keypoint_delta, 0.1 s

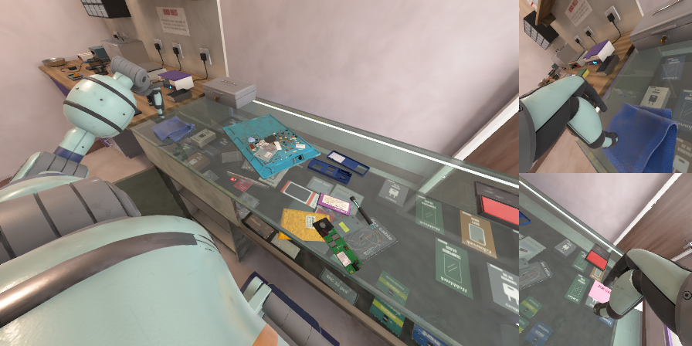R 494 199 25, -1 100 -1, 60 2 80, 21, tips 15 21 125, 15 72 126, 6 43 74, -10 41 66. L -390 324 653, -10 99 13, 29 15 -94, 27, tips 15 -17 124, 15 -76 125, 7 -43 74, -10 -40 66. Camera 413, -1 72 69, 100 1 0

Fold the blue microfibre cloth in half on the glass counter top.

R500500500497500497503500504t500500500i500500500m500500500r500500500 L509500482488502514500492525t500500500i500500500m500500500r500500500
